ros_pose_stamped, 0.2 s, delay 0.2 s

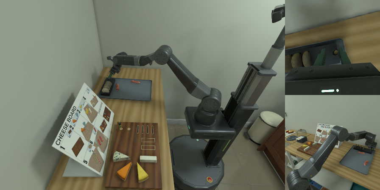R 805 -358 63, 53 -10 -84, -18 -98 0, 38. Base. Camera 516 774 782, 0 -78 -63, -100 -2 2
pose: {position: {x: 0.8053, y: -0.3580, z: 0.0627}, orientation: {x: 0.956, y: -0.089, z: 0.279, w: 0.028}}
gripper: {position: 0.0381}
base: {forward: 0.0000, left: 0.0000, turn_left: 0.000}

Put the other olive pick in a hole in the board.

pose: {position: {x: 0.8049, y: -0.3588, z: 0.0627}, orientation: {x: 0.956, y: -0.089, z: 0.278, w: 0.028}}
gripper: {position: 0.0121}
